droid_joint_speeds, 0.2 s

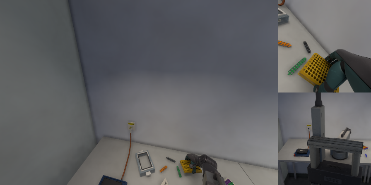R joints 0 82 47 21 -50 -36, 664 64 81, 0 0 -100, 89 45 0, 81, tips 15 1 122, 21 98 121, 4 97 123, -12 97 119, -28 93 102. Torso joints 705. Base. Camera 38 212 877, 85 41 -34, 43 -90 0

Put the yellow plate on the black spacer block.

[-0.11, 0.00, -0.042, 0.36, -0.24, -0.71, 0.28, 0.000, 0.000, 0.000, 0.000, 0.006, -0.004, 0.000, 0.000, 0.000, 0.002, -0.006, -0.001, 0.000, 0.000, 0.000, 0.000, 0.000, 0.000, 0.00]
